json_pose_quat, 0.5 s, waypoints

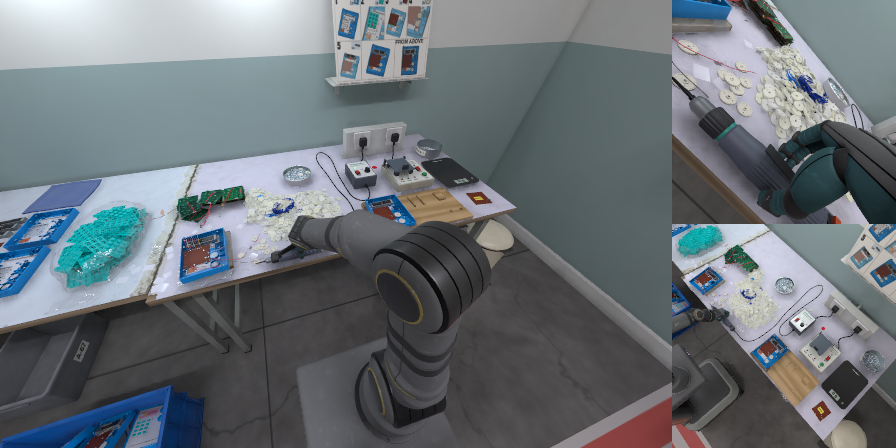R 463 113 23, 0 0 -100, 100 1 0, 29, tips 13 18 105, 20 60 105, 6 60 105. Base. Head -17 45. Camera 17 135 574, 68 -21 -71, -29 -96 0
{"arm": {"position": [0.463, 0.113, 0.023], "rotation": [0.000, -0.702, -0.712, 0.000], "gripper": 0.029, "thumb": [0.013, 0.018, 0.105], "index": [0.020, 0.060, 0.105], "middle": [0.006, 0.060, 0.105]}, "base": [0.000, 0.000, 0.000], "head": [-0.298, 0.787]}

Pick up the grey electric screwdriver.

{"arm": {"position": [0.482, 0.114, 0.022], "gripper": 0.014, "thumb": [0.014, 0.028, 0.103], "index": [0.020, 0.054, 0.104], "middle": [0.005, 0.054, 0.103]}}
